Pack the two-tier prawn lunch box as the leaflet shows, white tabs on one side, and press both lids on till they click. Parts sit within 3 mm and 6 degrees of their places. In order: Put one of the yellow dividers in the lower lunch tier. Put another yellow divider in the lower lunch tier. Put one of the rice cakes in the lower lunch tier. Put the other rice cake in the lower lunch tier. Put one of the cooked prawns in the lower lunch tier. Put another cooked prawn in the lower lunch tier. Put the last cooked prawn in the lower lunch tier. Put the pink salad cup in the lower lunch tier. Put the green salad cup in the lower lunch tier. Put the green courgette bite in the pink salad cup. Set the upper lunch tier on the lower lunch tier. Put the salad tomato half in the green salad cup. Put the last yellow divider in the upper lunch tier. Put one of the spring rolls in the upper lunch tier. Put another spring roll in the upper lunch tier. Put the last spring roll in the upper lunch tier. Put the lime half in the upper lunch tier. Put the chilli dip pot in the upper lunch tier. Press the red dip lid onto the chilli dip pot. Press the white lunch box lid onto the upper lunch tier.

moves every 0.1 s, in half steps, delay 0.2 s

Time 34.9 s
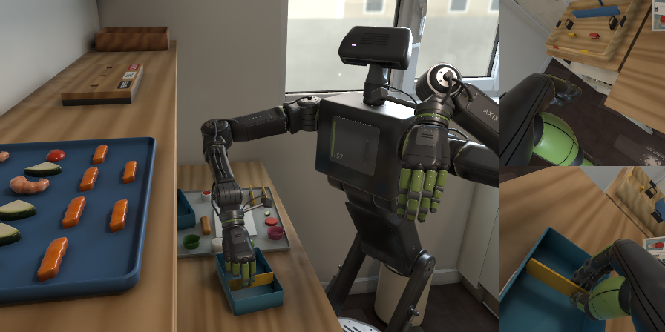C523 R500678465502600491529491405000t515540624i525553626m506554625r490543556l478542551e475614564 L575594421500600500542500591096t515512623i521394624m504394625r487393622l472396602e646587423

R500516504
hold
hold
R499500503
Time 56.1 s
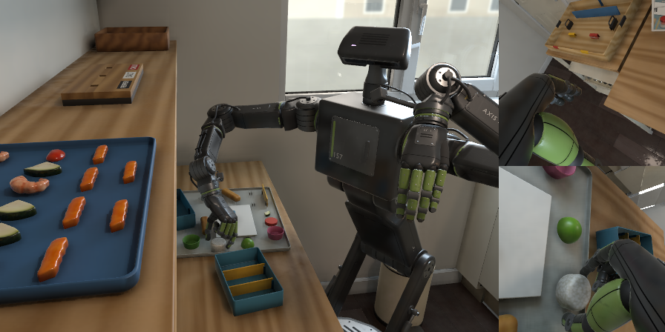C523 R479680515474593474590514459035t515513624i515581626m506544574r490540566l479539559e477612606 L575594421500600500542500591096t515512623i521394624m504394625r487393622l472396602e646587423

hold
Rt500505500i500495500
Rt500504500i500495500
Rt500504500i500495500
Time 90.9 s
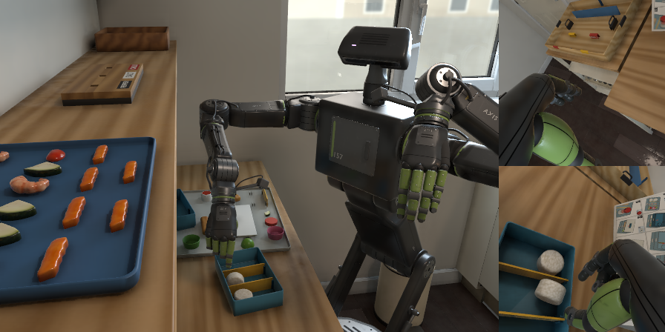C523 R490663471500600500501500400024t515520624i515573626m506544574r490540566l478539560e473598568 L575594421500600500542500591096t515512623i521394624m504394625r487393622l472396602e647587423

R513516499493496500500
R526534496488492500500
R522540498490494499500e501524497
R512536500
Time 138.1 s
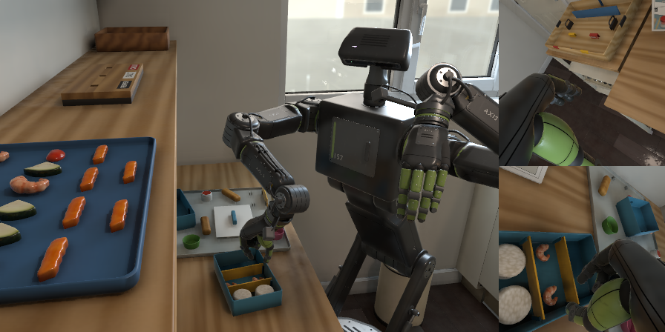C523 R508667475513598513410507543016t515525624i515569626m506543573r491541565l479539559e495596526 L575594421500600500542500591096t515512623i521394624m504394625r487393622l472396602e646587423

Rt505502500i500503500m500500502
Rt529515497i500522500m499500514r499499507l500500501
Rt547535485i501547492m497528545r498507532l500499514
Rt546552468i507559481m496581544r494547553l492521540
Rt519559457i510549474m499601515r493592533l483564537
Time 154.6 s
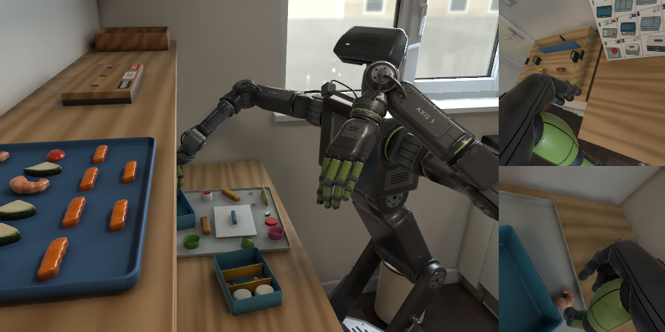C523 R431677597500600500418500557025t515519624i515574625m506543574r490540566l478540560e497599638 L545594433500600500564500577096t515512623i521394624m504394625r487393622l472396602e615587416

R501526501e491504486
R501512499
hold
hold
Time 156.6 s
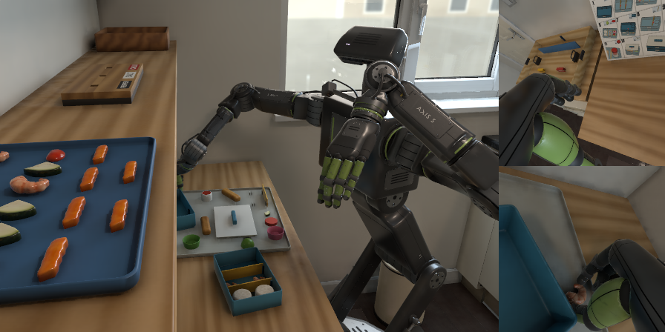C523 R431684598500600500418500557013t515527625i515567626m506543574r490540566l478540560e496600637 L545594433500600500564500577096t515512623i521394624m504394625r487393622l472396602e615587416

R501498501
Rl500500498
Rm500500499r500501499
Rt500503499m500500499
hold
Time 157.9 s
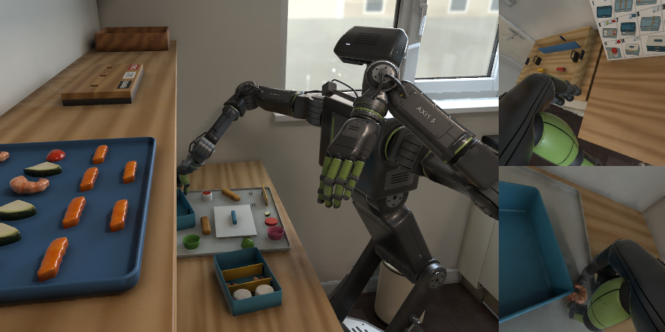C523 R437684597500600500406500533012t515528624i515566625m506544571r490541563l479540557e502600644 L545594433500600500564500577096t515512623i521394624m504394625r487393622l472396602e615587416

R525500496500470500500
R523500496500476500500
R517500497500484500500t500502500i500498500
Rt499500500i501500500
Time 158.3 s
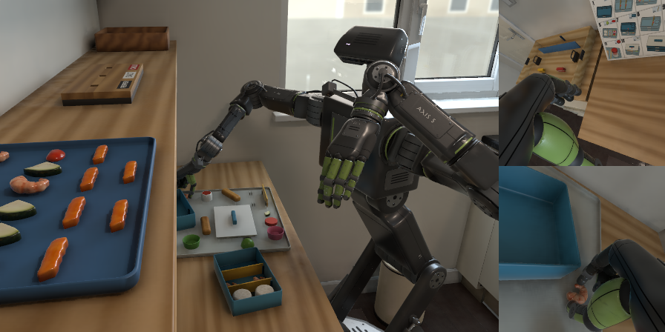C523 R442684596499600500401499513012t515528624i515566625m506544571r490541563l479540557e506601649 L545594433500600500564500577096t515512623i521394624m504394625r487393622l472396602e615587416

R503500500499498499500t500498500i500502500
Rt500495500i500504500
Rt501491500i500508500m500500501r500500501l500500501
Rt500493500i499509500m500500502r500500502
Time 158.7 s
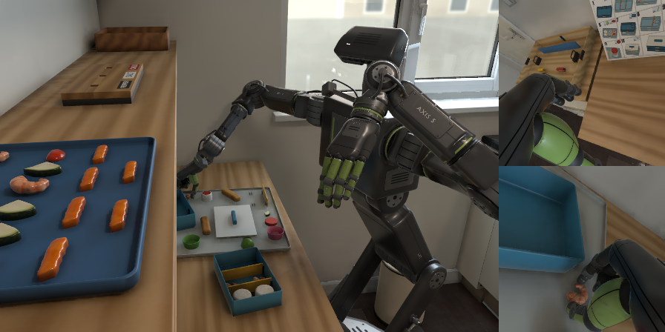C523 R443684595500600500400500508015t515526624i515567625m506544571r490541563l479540557e508601650 L545594433500600500564500577096t515512623i521394624m504394625r487393622l472396602e615587416

Ri499509500l500500502
Rm500500502r500500502
Rm500500502
Rr500499501
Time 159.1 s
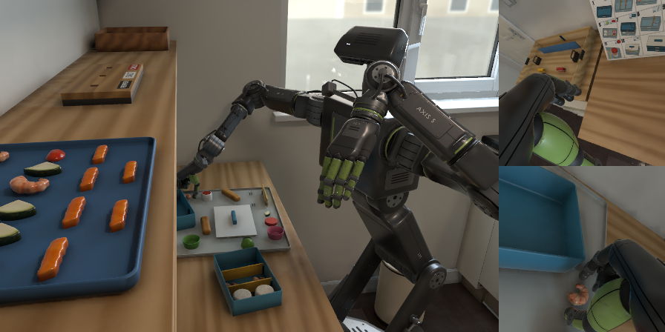C523 R443684595500600500400500508026t515519624i515576625m506543573r490541565l478540559e508601650 L545594433500600500564500577096t515512623i521394624m504394625r487393622l472396602e615587416

Ri500501500
Rt500503500i500498500
Ri500497500m500500498r500500498l501500499
R501484501m500500497
R501456501i501497500r500501498l500500498
R503428500t500502500i501497500m500500498r500501498
R503414500t500502500l500500499
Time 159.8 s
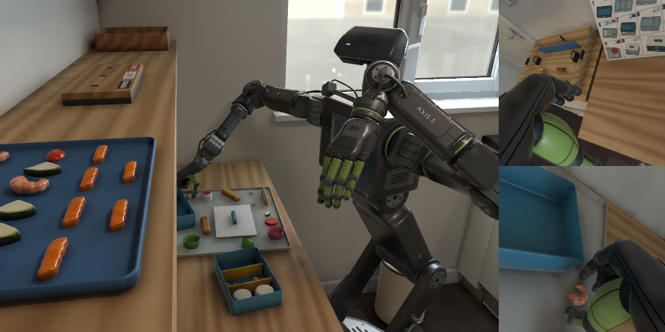C523 R443681595500600500400500508022t515522624i515574625m506543572r490540564l479540558e509600652 L545594433500600500564500577096t515512623i521394624m504394625r487393622l472396602e615587416

R504420498500506500500i500498500m500500503r500500502l500499502
R506440500500516500500t500499500r500500502
R506464500500526500500r500500502l500500502
R506484497500532500500r500500501
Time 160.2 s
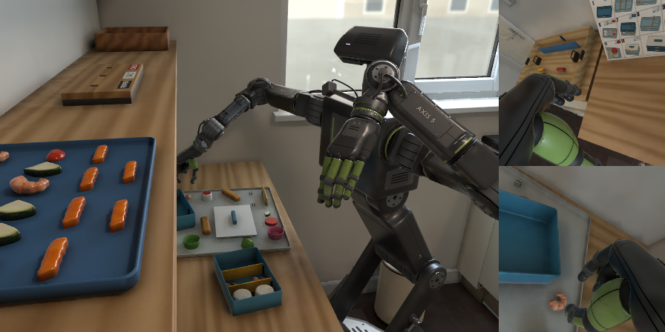C523 R443666595499600500400499510020t515523624i516572625m506543571r490541563l478539557e512598654 L545594433500600500564500577096t515512623i521394624m504394625r487393622l472396602e615587416

R507498498500536500500
R508502500500536500500
R508500500500536500500
R508500500501536499500
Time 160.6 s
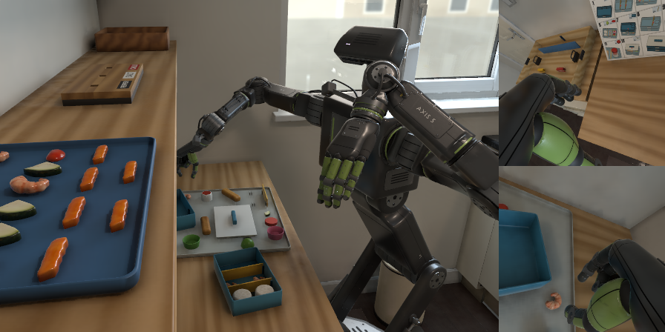C523 R444662595499600500407499536021t515522624i516572625m506543574r490541566l478539559e508597650 L545594433500600500564500577096t515512623i521394624m504394625r487393622l472396602e615587416

R510500498501536499500
R508500500500538500500
R508502500500538500500e478492474
R508502500500536500500
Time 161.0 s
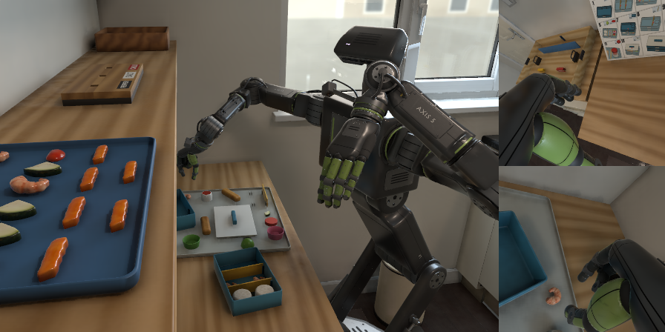C523 R446663595500600500420500560021t515522624i516572625m506543574r490541566l478539559e503596645 L545594433500600500564500577096t515512623i521394624m504394625r487393622l472396602e615587416

R508500500500536500500
R508500500500536500500
R508500500500536500500
R507500498500536500500
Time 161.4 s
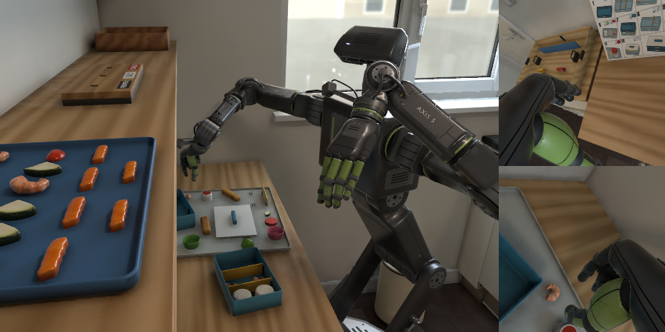C523 R447663595499600500440500580021t515522624i516572625m506543574r490541566l478539559e498596639 L545594433500600500564500577096t515512623i521394624m504394625r487393622l472396602e615587416

R506510500501530499500
R506526500501522499500e487506479
R504528501500514500500e491506486
Re497500494
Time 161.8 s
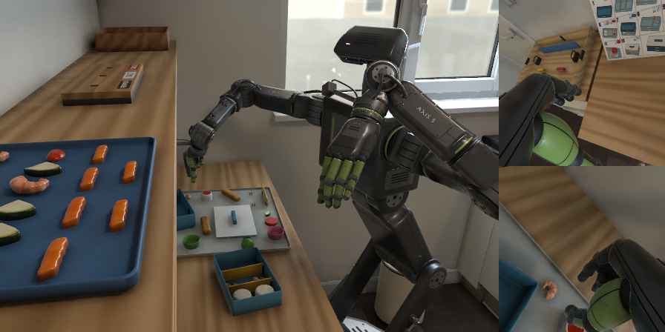C523 R449665595500600500461500592021t515522624i516572625m506543574r490541566l478539559e495597634 L545594433500600500564500577096t515512623i521394624m504394625r487393622l472396602e615587416

hold
hold
hold
R479508505
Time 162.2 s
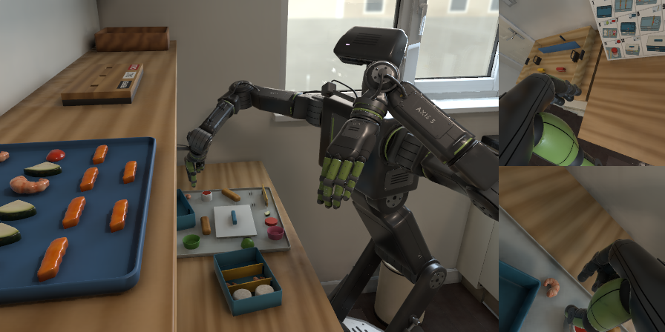C523 R449669595500600500465500594021t515522624i516572625m506543574r490541566l478539559e495597634 L545594433500600500564500577096t515512623i521394624m504394625r487393622l472396602e615587416

R459520508500502500500
R471534508
R489542503
R500546503
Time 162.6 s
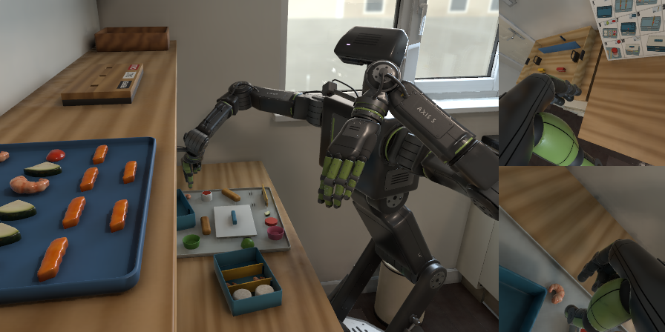C523 R444671596500600500466500594021t515522624i516572625m506543574r490541566l478539559e493598632 L545594433500600500564500577096t515512623i521394624m504394625r487393622l472396602e615587416

R503542503
R503534500
R501522499
R501510501
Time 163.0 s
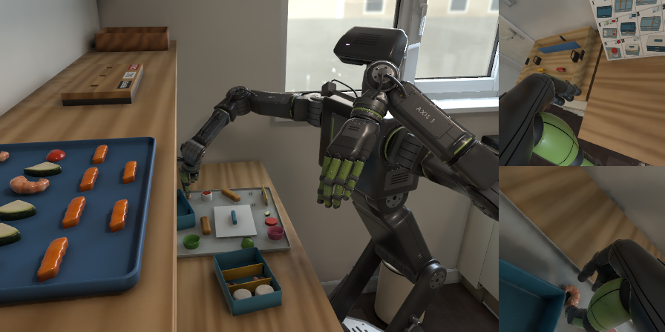C523 R443681596500600500466500594021t515522624i516572625m506543574r490541566l478539559e492602630 L545594433500600500564500577096t515512623i521394624m504394625r487393622l472396602e615587416

R501502501
Ri500501500
hold
Ri499501500
R501500501t500499500
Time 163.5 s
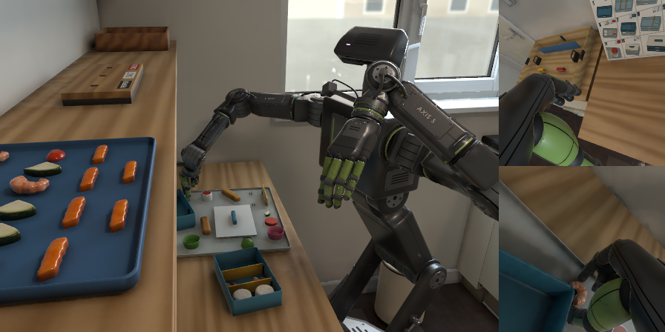C523 R443684596500600500466500594021t515522624i515572625m506543574r490541566l478539559e492604629 L545594433500600500564500577096t515512623i521394624m504394625r487393622l472396602e615587416

R503498503t500504500i500496500
R503498503
Rt500504500i500496500
R501498501t500504500i500495500
hold
Rt500499500i500499500
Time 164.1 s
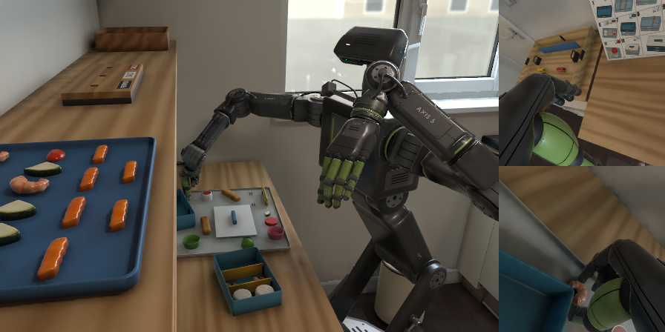C523 R443684596500600500466500594016t515525624i515569625m506543574r490541566l478539559e492604629 L545594433500600500564500577096t515512623i521394624m504394625r487393622l472396602e615587416

Rt500503499i500496499m500500499r500500499l501500499
R501496501m500500497r500500497l501500498
R501486501t500505499l501500497
R503472500m500500497r500500497
R503450500t501503500e503478508
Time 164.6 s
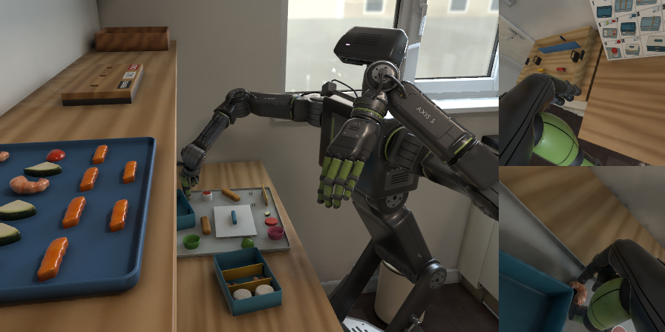C523 R443683596500600500466500594014t515526624i515567625m507544572r490541564l479539558e492604629 L545594433500600500564500577096t515512623i521394624m504394625r487393622l472396602e615587416

R503432500e506470511
R503428500e508472512
R501436501t500503499e506474508
R501460501e501486501
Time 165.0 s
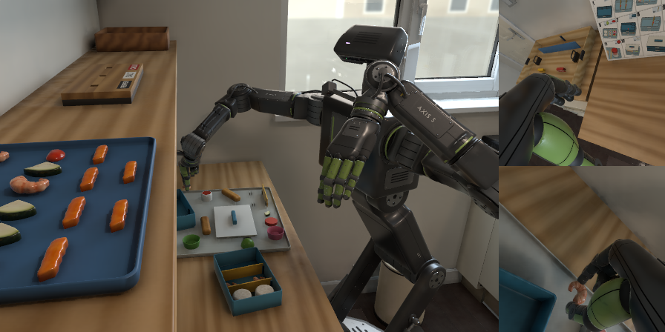C523 R443670596500600500466500594014t515526625i515567625m507544570r490541562l479539556e493598632 L545594433500600500564500577096t515512623i521394624m504394625r487393622l472396602e615587416

hold
hold
hold
R507490490500492500500
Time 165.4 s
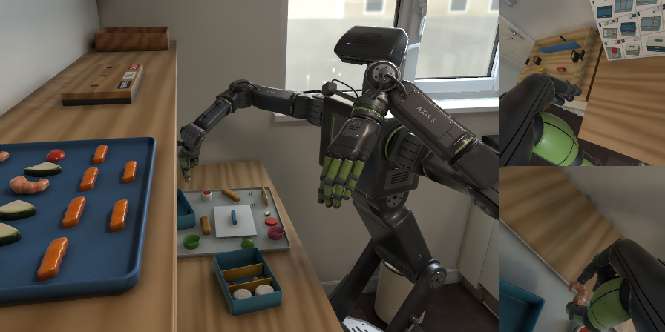C523 R443665596500600500466500594014t515526624i515567625m507543570r490541562l479539556e494596633 L545594433500600500564500577096t515512623i521394624m504394625r487393622l472396602e615587416

R512484478500482500500
R516488468500472500500
R519496463499466499500
R521498460497464500500
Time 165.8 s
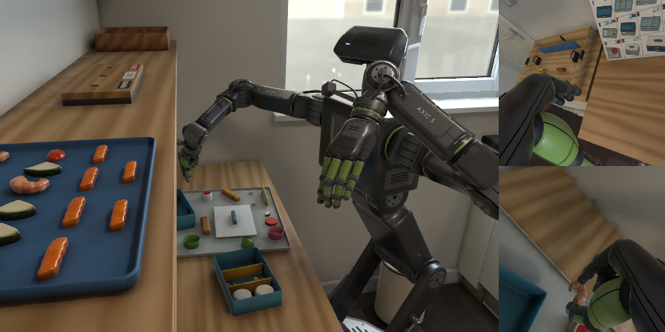C523 R445663592500600500455500589014t515526624i515567625m507543570r490541562l479539556e494595633 L545594433500600500564500577096t515512623i521394624m504394625r487393622l472396602e615587416

R521500460499464501500
R521500460500462500500
R521500460499462499500e498494496
R521498460499464499500
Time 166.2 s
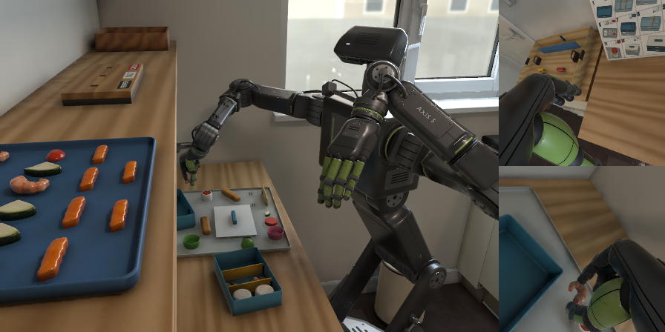C523 R449664583500600500432500573014t515526624i515567625m507543570r490541562l479539556e494595633 L545594433500600500564500577096t515512623i521394624m504394625r487393622l472396602e615587416

R520498458500464500500
R520500458500462500500
R521498460499462499500
R521498460499464499500
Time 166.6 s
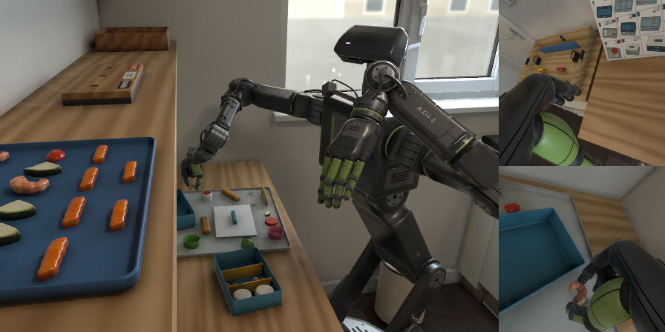C523 R453664573501600500414501551014t515526624i515567625m507543570r490541562l479539556e494594633 L545594433500600500564500577096t515512623i521394624m504394625r487393622l472396602e615587416

R521498460499464499500
R520500458500462500500e497494494
R520500458500462500500e497492494
R521498460499464499500t499503500e497496492
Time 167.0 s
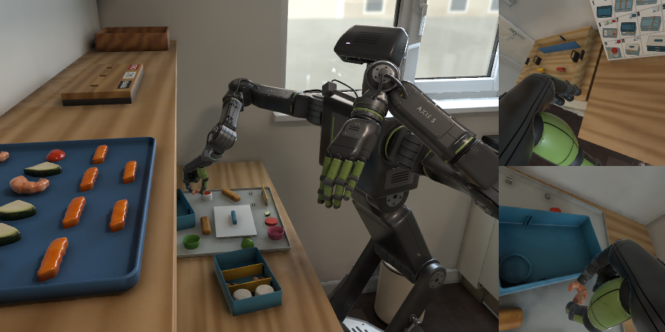C523 R457664565502600500404502528014t515526624i515567625m507543570r490541562l479539556e494594632 L545594433500600500564500577096t515512623i521394624m504394625r487393622l472396602e615587416

R520498461499464499500e497498494
R520498458499462501500e495498490
R520498458499462501500
R521500460499464499500
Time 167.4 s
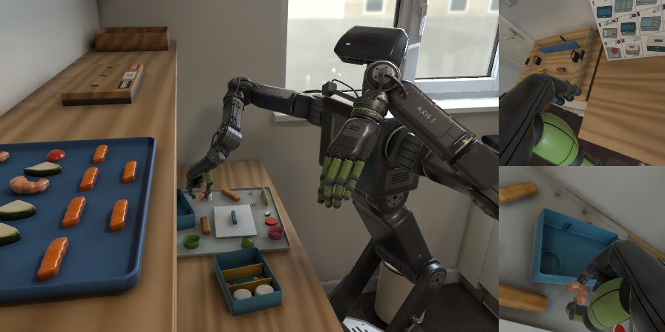C523 R461664556502600500400502500014t514526624i515567625m507543570r490541562l479539556e493593630 L545594433500600500564500577096t515512623i521394624m504394625r487393622l472396602e615587416

R521498460499464499500
R521498460500464500500
R520498461500462500500
R520498461499462499500
